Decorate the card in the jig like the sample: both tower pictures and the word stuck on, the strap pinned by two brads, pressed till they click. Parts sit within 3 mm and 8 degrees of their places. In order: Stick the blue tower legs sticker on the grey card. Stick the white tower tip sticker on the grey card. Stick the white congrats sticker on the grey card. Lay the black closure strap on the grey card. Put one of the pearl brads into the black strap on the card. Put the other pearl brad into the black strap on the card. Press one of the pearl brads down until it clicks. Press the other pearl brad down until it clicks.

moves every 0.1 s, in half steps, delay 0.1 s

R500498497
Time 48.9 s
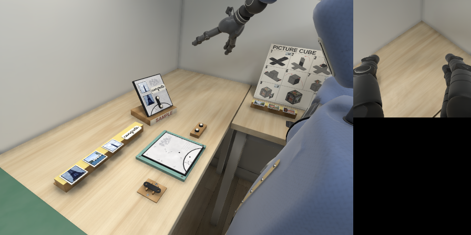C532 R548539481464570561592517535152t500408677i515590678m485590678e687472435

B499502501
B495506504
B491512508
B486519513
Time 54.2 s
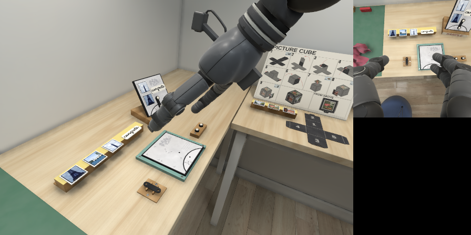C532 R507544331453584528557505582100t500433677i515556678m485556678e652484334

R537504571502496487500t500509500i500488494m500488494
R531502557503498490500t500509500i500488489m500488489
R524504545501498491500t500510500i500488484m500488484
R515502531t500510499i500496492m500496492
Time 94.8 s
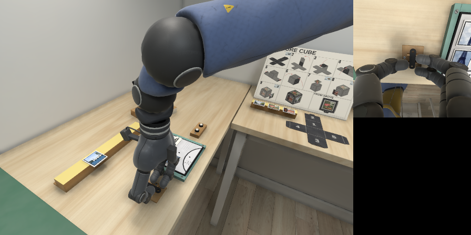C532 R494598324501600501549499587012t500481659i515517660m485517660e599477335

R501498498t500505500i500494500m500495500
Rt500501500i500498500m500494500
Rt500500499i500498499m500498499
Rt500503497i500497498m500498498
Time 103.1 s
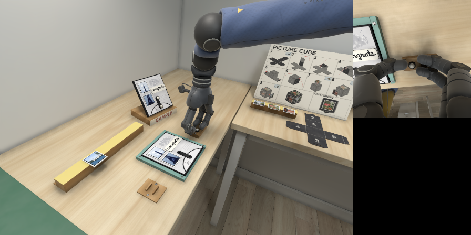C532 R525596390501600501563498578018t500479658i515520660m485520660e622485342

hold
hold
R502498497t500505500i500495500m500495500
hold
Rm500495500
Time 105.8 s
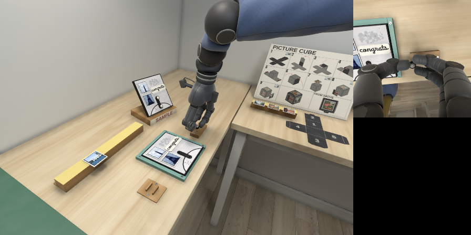C532 R524589384494599512561494579005t500485659i515509658m485516662e632482338

R492488450527494517500
R488490435522492514500t500503498
R486492431509492504500
R486496441489492492500
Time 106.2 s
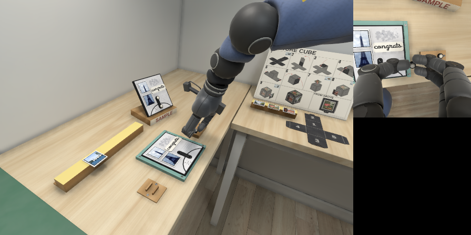C532 R522587374482594530559485580005t500485659i515509658m485516662e642482335

R488500455474492481500
R490502466471494479500
R491502469472496480500
R492504470474496484500
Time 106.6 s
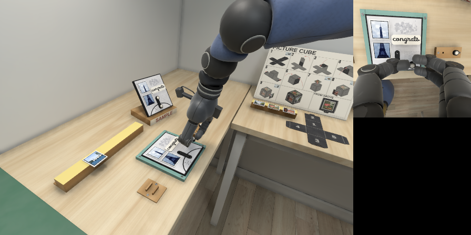C532 R519588364490598518553490584005t500484659i515509658m485515662e634479334

R495510469479496488500
R495516469484494491500
R494518474490496493500
R497516483
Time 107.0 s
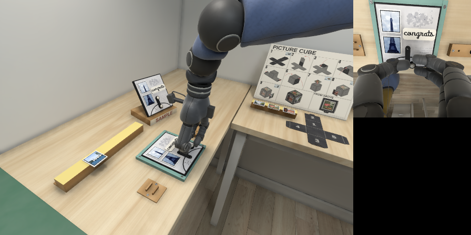C532 R517590357499600503550498587005t500484659i515509658m485515662e625478335

R500508490
hold
hold
hold
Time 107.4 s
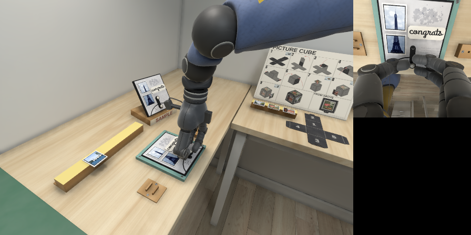C532 R517593355501600501549499587005t500484659i515509658m485515662e622479336

hold
R501498498
R502502497
R502504497
R502506497
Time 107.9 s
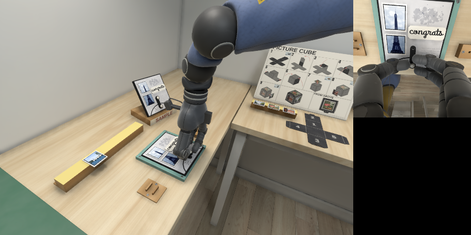C532 R517594355501600501549499587005t500484659i515509658m485515662e622479336

R501506498
R501506498
R501504498
R502502497
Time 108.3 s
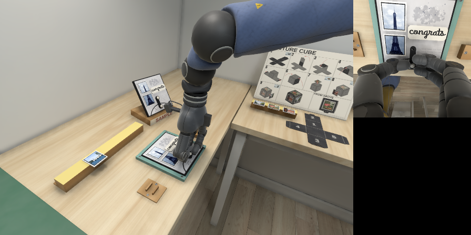C532 R517596355501600501549499587005t500484659i515509658m485515662e622480337

hold
hold
Rt500503499m500495497
Rt500501500m500498499
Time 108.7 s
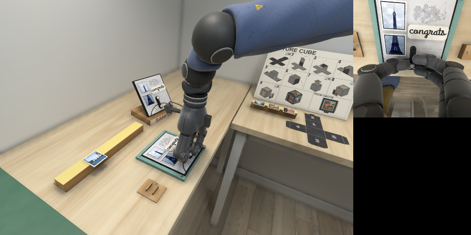C532 R517596355501600501549499587005t500484659i515509658m485515661e622480337

Rt500499500i500501500m500501500
Rt500498500i500502500m500503500
Rt500496500i500504500m500504500
Rt500495500i500508501m500505500
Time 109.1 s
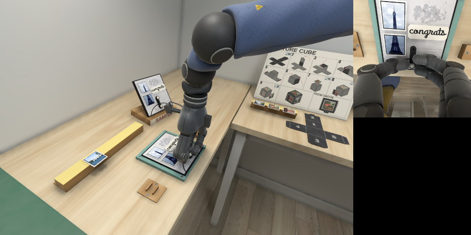C532 R517596355501600501549499587008t500483659i515510658m485517661e622480337

Ri500508501m500503499
R501496498i500506501m500501499
hold
hold
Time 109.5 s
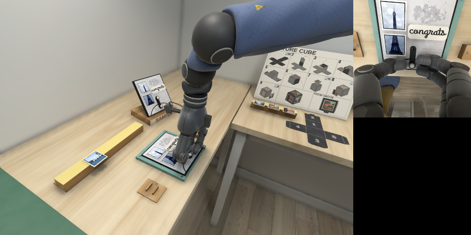C532 R517596355501600501549499587018t500479659i515518659m485520660e622480337

hold
R501492498
R501486498
R501480498
R503476500502500501500
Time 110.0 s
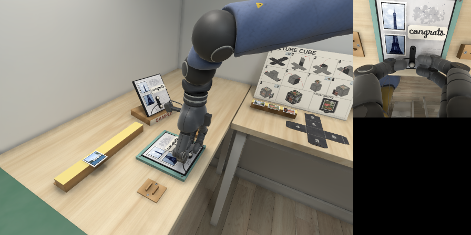C532 R517595355501600501549499587018t500479659i515519660m485520660e622480337

R507470515505500504500
R512466531510500507500
R515470541518500513500
R517478542527500517500
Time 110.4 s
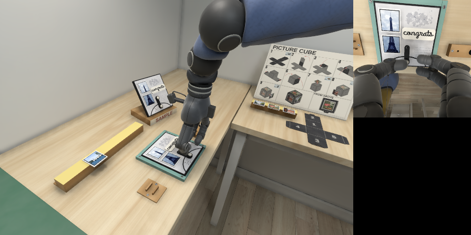C532 R518589360498600506549496587018t500479659i515519660m485520660e626478335

R518486540532500518500
R517490542532500518500
R519494553527500517500
R522494565521500512500
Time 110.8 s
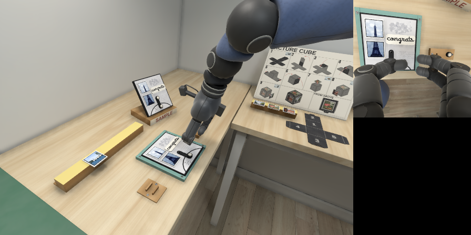C532 R521587370485595526550484585018t500479659i515519660m485520660e638479334

R523498571503500502500
R521500570485500489500
R517504562474500481500
R514506552472500480500
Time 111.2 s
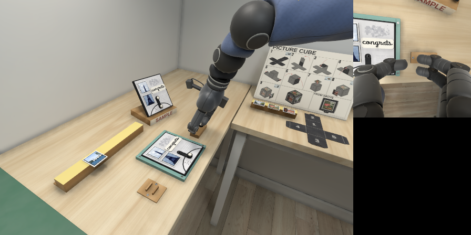C532 R526587384486596524550486585018t500479659i515519660m485520660e643483335

R513508547473500483500
R514510545476500485500
R514516542482500487500
R513520537489500492500
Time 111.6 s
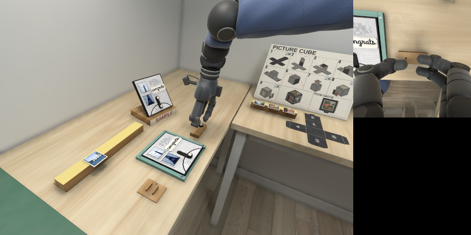C532 R529589394498600505549497587018t500479659i515519660m485520660e630482338

R510516524495500496500
R508510513
R503504502
hold
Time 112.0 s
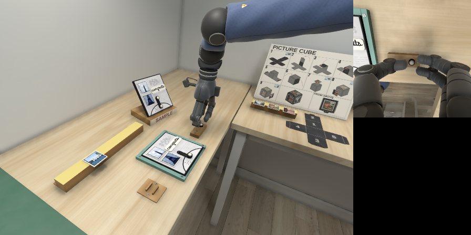C532 R531593399500600501549499587018t500479659i515519660m485520660e624483340

hold
R501496498
hold
R501500498
R500504497
R500510497
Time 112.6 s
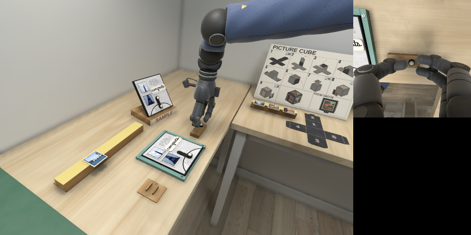C532 R531594399500600501549499587018t500479659i515519660m485520660e624484340

R500510497
R501508498
R501504498
hold
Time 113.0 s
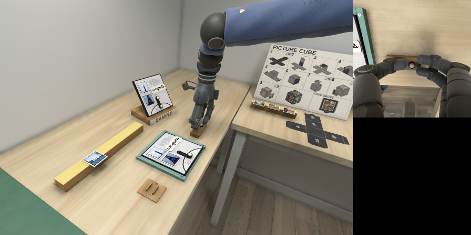C532 R530596399500600501549499587018t500479659i515519660m485520660e624485341

hold
Rt500506500i500496501m500495500
Rt500507500
Ri500495501m500495500
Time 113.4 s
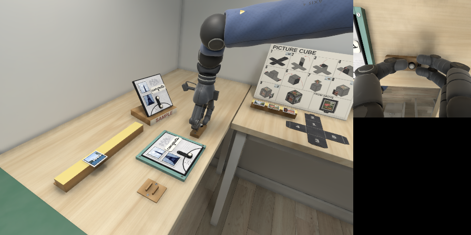C532 R530597399500600501549499587014t500481659i515518660m485518660e624485341

Rt500500499i500499499m500499499
Rt500501498i500499499m500498499
Rt500503497i500498498m500497498
hold
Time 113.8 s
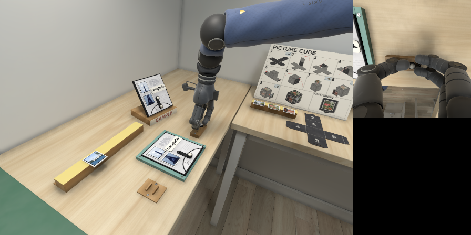C532 R530597399500600501549499587009t500483658i515515660m485516660e624485341

Rt500505498i500497499m500496498
hold
Rm500495498
hold
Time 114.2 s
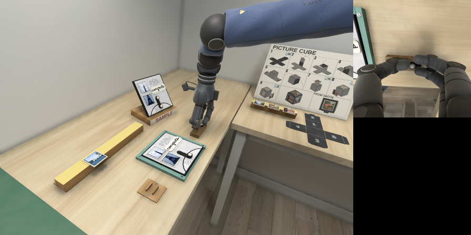C532 R530597399500600501549499587007t500484658i515512659m485516660e624485341

R501496498
R501494498
R501490498
R501484498
R501478496
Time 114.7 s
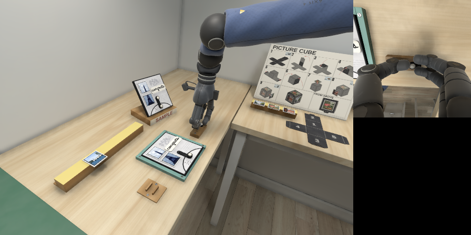C532 R530596399500600501549499587007t500484658i515512658m485516661e624485341

R494468481506500502500
R484462464511500505500t500503499e524496495
R480466453519500511500t500502500i500501501m500496498e550502496
R478478452526500519500
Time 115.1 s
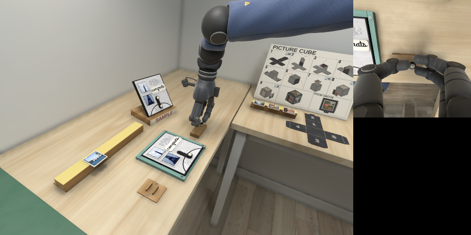C532 R529591395499600505549496587007t500485658i515512658m485516661e626482339

R479484450529500521500t500502499
R479486448529500521500
R470488436524500518500
R464490427516500512500m500495498
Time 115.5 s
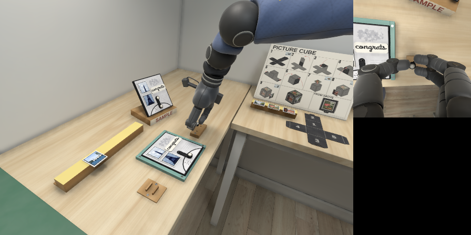C532 R524588386486596525550485585007t500484659i515512659m485516661e639483337

R464494430498500499500
R469498441479500488500t500503498i500499500
R472502453470500481500
R476504461470500481500i500499499m500494497
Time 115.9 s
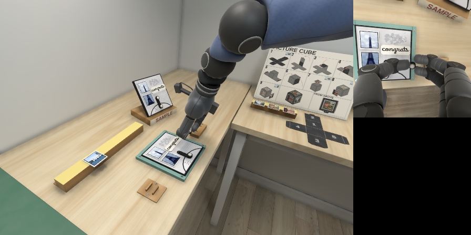C532 R516587373486595526550484585007t500484659i515512659m485516661e634480335

R480504463470500483500t500504498i500499499
R481506464475500487500t500505497i500499499
R485514467483500490500
R485518469489500492500i500499500m500493497
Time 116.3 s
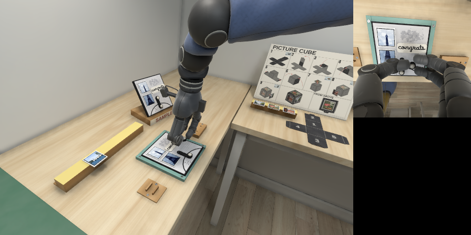C532 R511589365498600507549496587006t500484659i515511658m485516661e620478336

R489516477t500504498
R495510486t500503499i500501501m500495498
R500504493t500502499
hold
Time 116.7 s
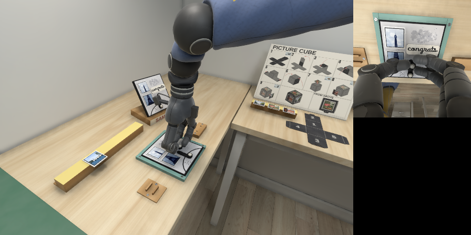C532 R508593360501600502549498587006t500485659i515511659m485516661e614479337

Rm500495497
hold
hold
R502498497
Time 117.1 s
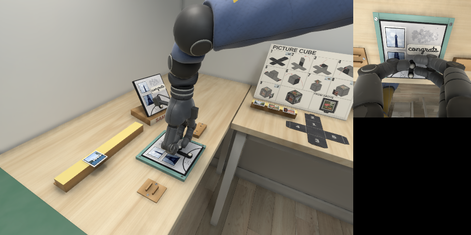C532 R508593360501600501549498587007t500484659i515511659m485516661e614479337

R502500497
R501502496
R500506497
R501506498
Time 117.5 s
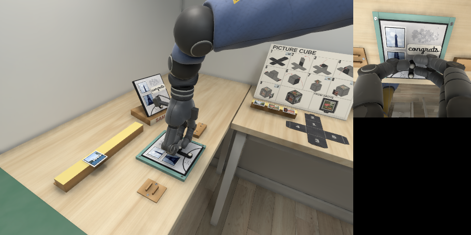C532 R508594359501600501549498587007t500484659i515511659m485516661e614479337

R501506498
R502504497
R502502497
hold
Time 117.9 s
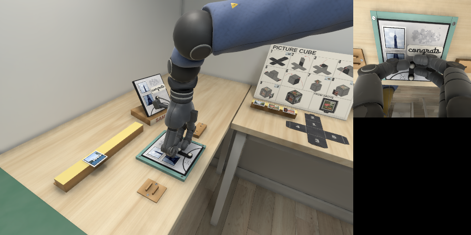C532 R508596359501600501549498587007t500484659i515511659m485516661e613480338

hold
Rt500502499m500497498
Rt500501500m500499500
Rt500499500i500501500m500501500
Rt500498500i500503500m500502500
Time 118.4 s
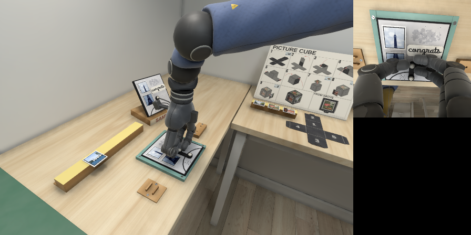C532 R508596359501600501549498587007t500484659i515511659m485516661e613480338

Rt500496500i500504500m500504500
Rt500495500i500506501
Ri500505501
Rt500498499m500501499
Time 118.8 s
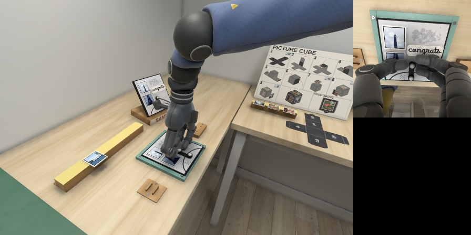C532 R508596359501600501549498587015t500480659i515516660m485519661e613480338

Ri500502500
hold
R501496498t500497500i500504500m500503500
R501490498t500496500i500505500m500504500
R501484498
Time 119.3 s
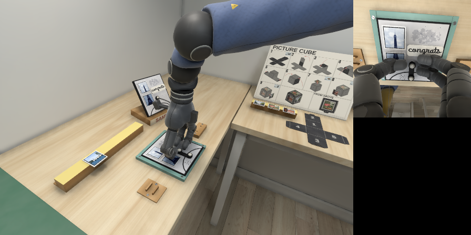C532 R508596359501600501549498587020t500477659i515520660m485521660e613480338

R501478498t500490501i500511500m500510500
R501476498t500486505i500518509m500518509
R503474500t500483514i500518516m500518516
R504474501t500484516
